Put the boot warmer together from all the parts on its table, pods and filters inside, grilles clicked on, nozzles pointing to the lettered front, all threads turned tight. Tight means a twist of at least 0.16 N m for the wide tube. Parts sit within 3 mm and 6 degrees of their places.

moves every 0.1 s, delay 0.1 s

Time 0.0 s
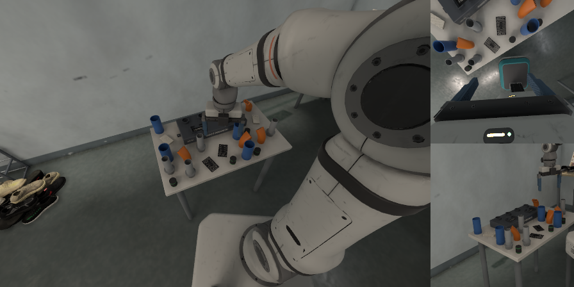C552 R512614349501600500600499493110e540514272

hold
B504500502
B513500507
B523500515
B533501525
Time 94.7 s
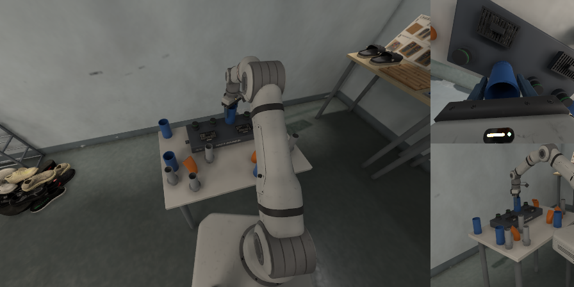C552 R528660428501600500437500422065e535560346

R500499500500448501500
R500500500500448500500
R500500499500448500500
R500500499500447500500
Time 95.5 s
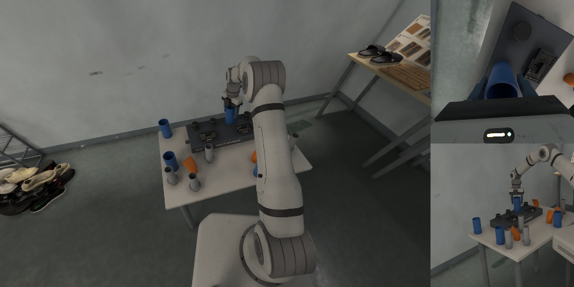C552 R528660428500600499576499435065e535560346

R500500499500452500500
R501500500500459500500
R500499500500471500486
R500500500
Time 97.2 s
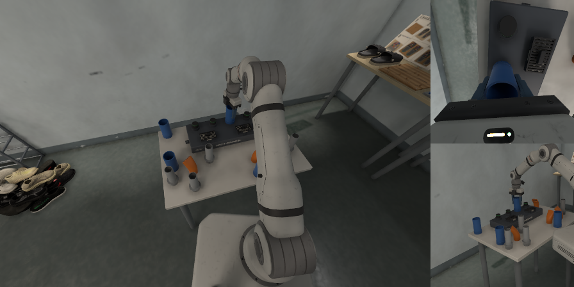C552 R528660428500600500536500407054e535560346

R500500500500556500500
R500500500500552500500
R500500500500544500500
R500500500500538500500
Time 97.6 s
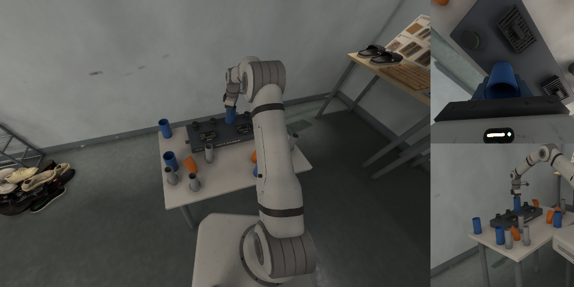C552 R528660428500600500460500409054e535560346

R500500500500534500500
R500500500500531500500
R500500500500528500500
R500500500500520500500
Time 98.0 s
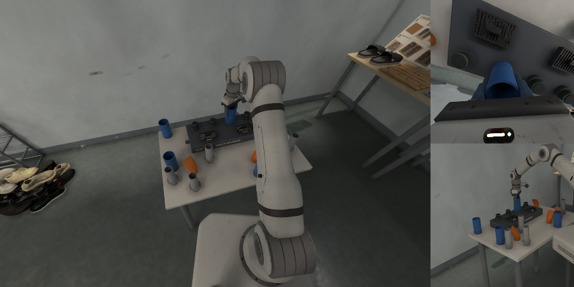C552 R528660428501600500422500438054e535560346

R500500500500510500500
hold
hold
R501500500500502500511
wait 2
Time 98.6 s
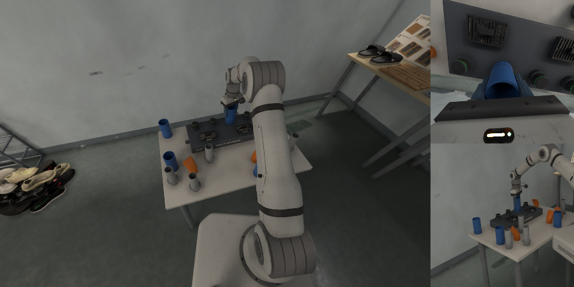C552 R528660428501600500415500447055e535560346

hold
hold
hold
R499496500
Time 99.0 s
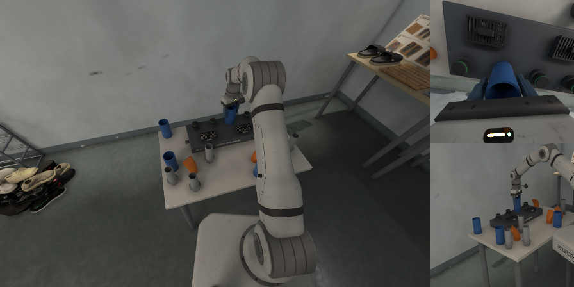C552 R528660428501600500414500448066e535560346

R499479500
R499459500500498500507
R498445499500486500500
R493441499500473500500
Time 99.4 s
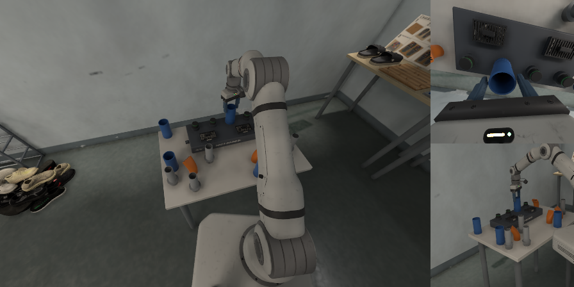C552 R528649428501600500416500446068e535556344

R480451497500463500500
R467467494500457500500
R452488492499452500500
R444503491499449500500
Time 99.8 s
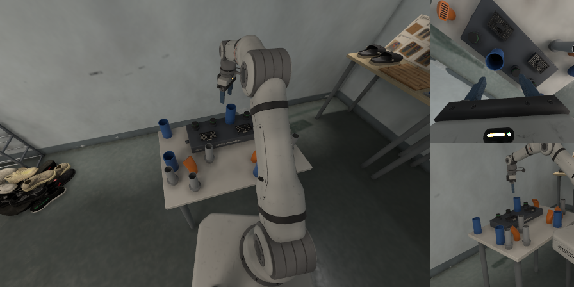C552 R517631427501600500459500409073e532550338

R440514490500447500500
R440517489500447501500
R440518489500447501500
R440518490500446501500
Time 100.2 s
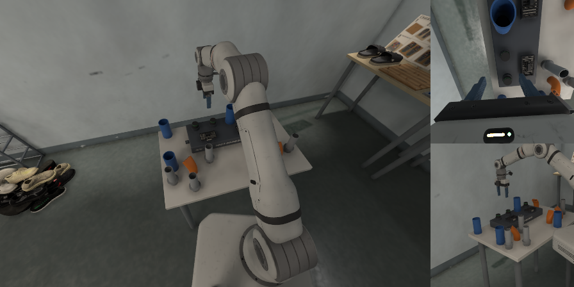C552 R492636423500600499535499406073e520552338

R440518490500446500500
R441517490500447500500
R441517490500447501500
R440518490500446501500
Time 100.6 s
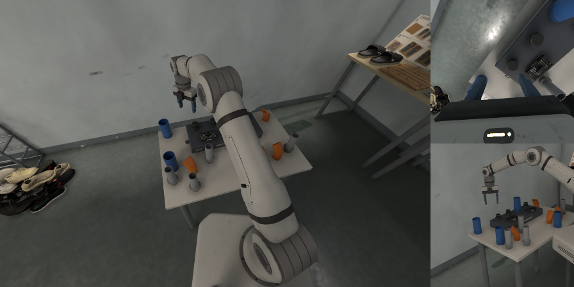C552 R466644419501600499591499459073e507560339

R440519489500446501500
R442520490500448501500
R453521492500454501500
R465521494500463500500
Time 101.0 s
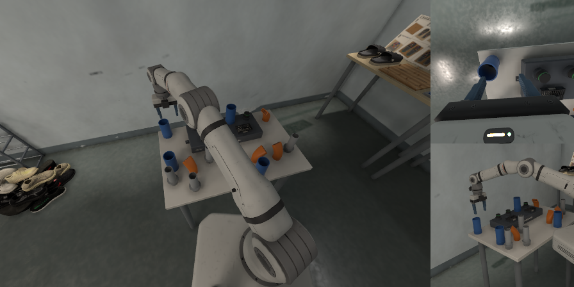C552 R441652415501600499594500535073e493575339

R481513496500479500500
R493505498500492501500
hold
hold
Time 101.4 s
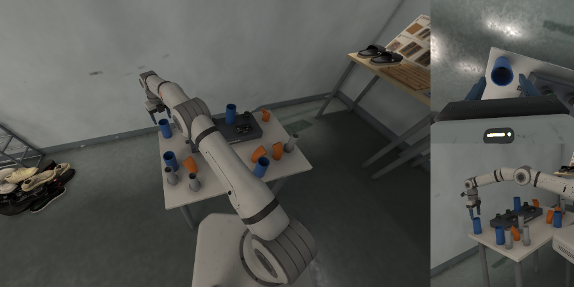C552 R434657414501600499581500559073e487584340

R501513500
R501526500
R501534500
R500532500
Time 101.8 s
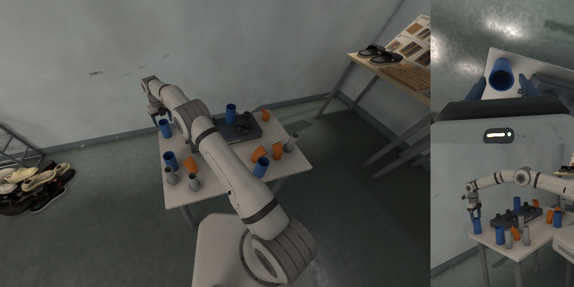C552 R435664414500600498581501559073e487586340

R500524500
R500515500
R500507500
hold
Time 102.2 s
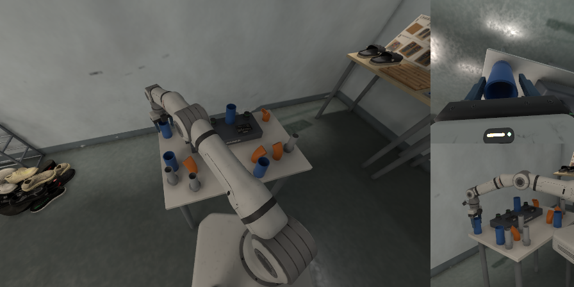C552 R435673414500600498581501559073e486591341

hold
R500499500501500500472
hold
hold
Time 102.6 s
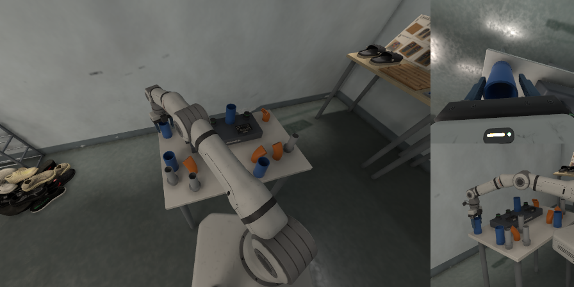C552 R435673414500600499581500559070e486591341

hold
hold
hold
R500499499
R500493500
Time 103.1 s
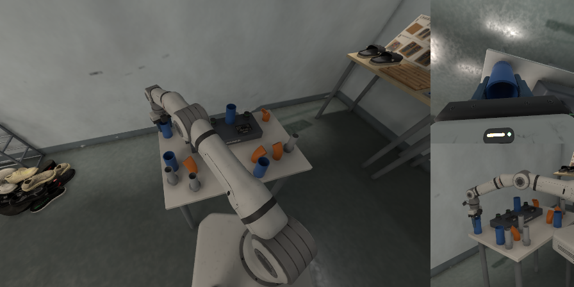C552 R434673414500600499581500559054e486591341

R500486500
R500478500
R500474500
R500473500
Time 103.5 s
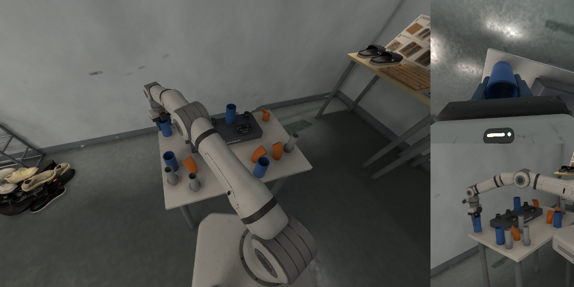C552 R435668414500600499581500559054e486588340

R500478500
R500487500
hold
hold
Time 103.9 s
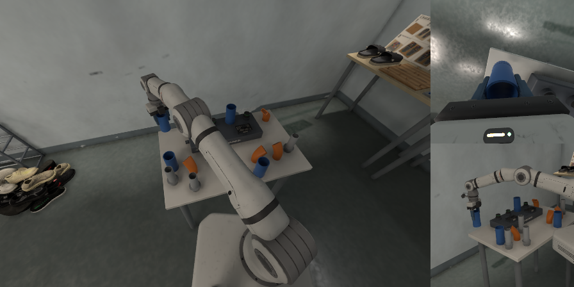C552 R434659414500600499581500559054e487584340

R502489500500485500500
R504477500500468500500
R511470500500457500500
R518471500500452500500
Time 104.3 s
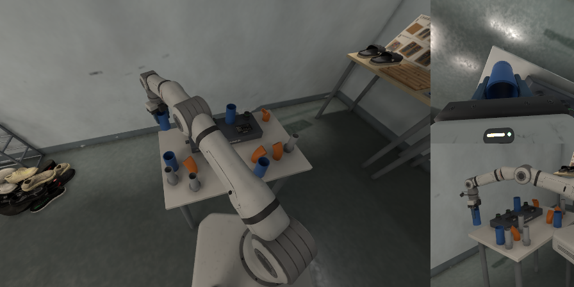C552 R435655414500600499566500576054e488582339

R527476501500449500500
R534482501500447500500
R538489501500445500500
R539494501500445500500
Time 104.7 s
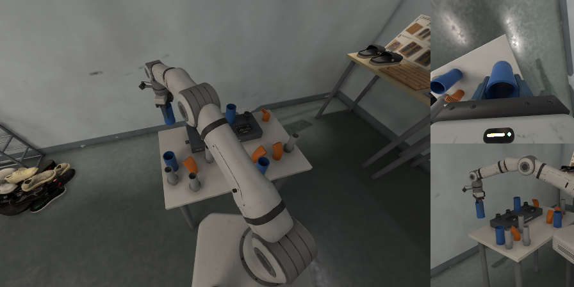C552 R446645414501600499497501600054e494570338

R539498501500445500500
R540500502500445500500
R539502502500445500500
R538504501500447500500
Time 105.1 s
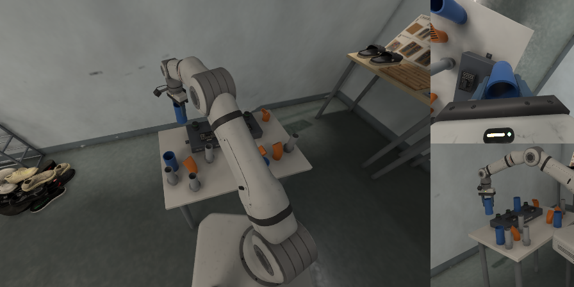C552 R463644414501600499425501566054e503559336

R531507501501454500500
R523509501501463500500
R512507500500479500500
hold
